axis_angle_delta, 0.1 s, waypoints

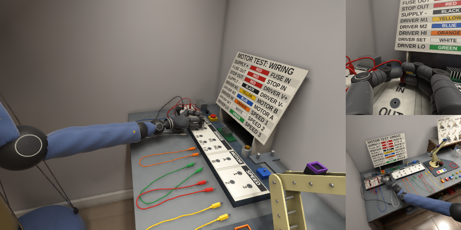R 1017 -99 72, 99 11 -3, 11 -99 -3, 0, tips 0 -13 159, 15 5 161, -15 13 161. Base. Camera 543 -840 538, 34 81 -47, 92 -39 0

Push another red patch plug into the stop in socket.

position: -0.1 0.1 -1.5; rotation: -0.10 0.99 0.08 0.2; thumb: 0.0 1.6 -1.1; index: 0.0 -1.4 -0.9; middle: 0.0 -1.4 -0.8
base: 0.0 0.0 0.0
